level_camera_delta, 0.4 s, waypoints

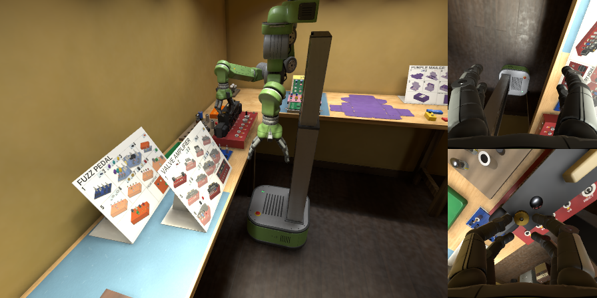R -15 535 1310, 2 100 -3, 86 0 51, 32, tips 18 -24 147, 18 24 147, -18 23 147, -18 -23 147. L 156 519 798, 0 100 0, -98 0 18, 126, tips 18 74 147, 18 -74 147, -18 -74 147, -18 74 147. Base. Camera 722, -2 51 86, 100 4 0

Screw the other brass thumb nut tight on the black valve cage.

R508500514500389500499t500500500i500500500m500500500r500500500 L500500500 B500500500
